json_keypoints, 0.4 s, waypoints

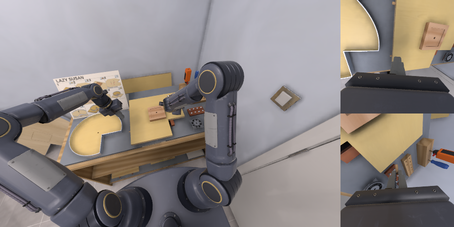R 543 -216 140, 49 -46 -74, 74 -23 64, 6. L 523 171 175, 0 -30 -95, 1 -95 30, 0. Base. Head -14 52. Camera 46 -17 739, 60 -15 -79, -24 -97 0
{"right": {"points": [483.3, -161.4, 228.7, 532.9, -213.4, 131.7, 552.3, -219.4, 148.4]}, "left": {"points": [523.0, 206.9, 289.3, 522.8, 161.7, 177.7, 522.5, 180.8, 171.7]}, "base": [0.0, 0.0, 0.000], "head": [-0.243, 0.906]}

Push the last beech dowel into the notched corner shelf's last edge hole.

{"right": {"points": [399.4, -91.3, 234.1, 458.7, -118.2, 132.8, 468.4, -131.7, 144.1]}, "left": {"points": [581.7, 134.2, 233.8, 582.2, 79.3, 126.6, 581.8, 98.1, 118.9]}, "base": [0.0, -0.1, 0.000]}
